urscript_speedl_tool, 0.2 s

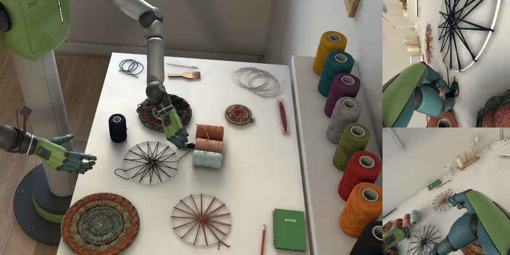R -283 1141 966, 64 50 58, 66 2 -75, 96, tips 15 -12 123, 21 106 124, 4 106 125, -13 107 122, -28 104 102. L 36 1389 1218, 66 75 -3, 5 0 100, 4, tips 15 -33 125, 16 -60 125, 6 -44 75, -10 -40 66, -22 -39 60. Camera 1408, 3 73 68, 100 -4 0

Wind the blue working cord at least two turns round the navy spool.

speedl(in_tool([0.000, 0.000, 0.000, 0.00, 0.00, 0.00]), a=5) # right
rq_move(0) # right
set_thumb([0.000, 0.000, 0.000]) # right
set_index([0.000, 0.000, 0.000]) # right
set_middle([0.000, 0.000, 0.000]) # right
set_ring([0.000, 0.000, 0.000]) # right
set_little([0.000, 0.000, 0.000]) # right
speedl(in_tool([0.002, 0.000, 0.004, 0.00, 0.00, 0.00]), a=5) # left
rq_move(244) # left
set_thumb([0.000, 0.000, 0.000]) # left
set_index([0.000, 0.000, 0.000]) # left
set_middle([0.000, 0.000, 0.000]) # left
set_ring([0.000, 0.000, 0.000]) # left
set_little([0.000, 0.000, 0.000]) # left
